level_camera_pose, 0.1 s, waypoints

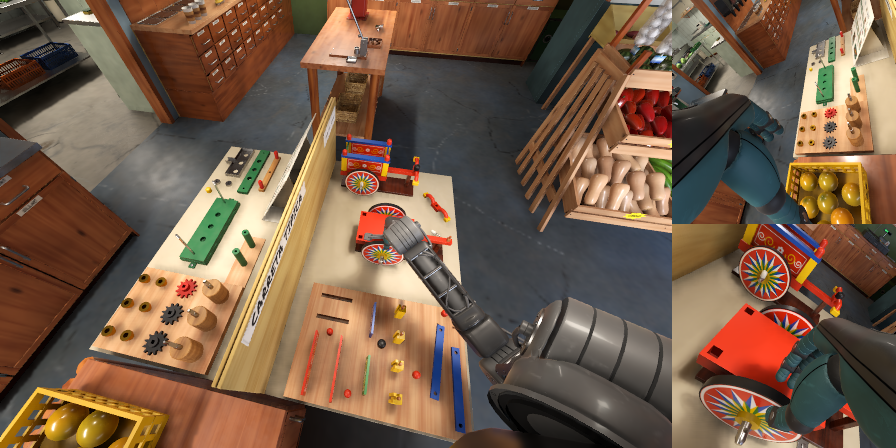R 166 700 430, -1 100 0, 21 1 98, 29, tips 15 25 124, 21 69 126, 4 69 125, -13 70 122. L -463 260 -193, 0 100 0, 33 0 -94, 96, tips 15 12 123, 21 -106 124, 4 -106 125, -13 -107 122. Base. Head -48 55. Camera 1714, 0 81 58, 100 0 0
R542675357499600500521501598029t500500500i500500500m500500500r500500500 L384565202500600500533500406096t500500500i500500500m500500500r500500500 B500500500 E500500

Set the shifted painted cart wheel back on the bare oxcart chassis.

R542679357499600500521501598022t500504500i500494500m500495500r500495500 L384565202501600500533500406096 B500500499 E503501
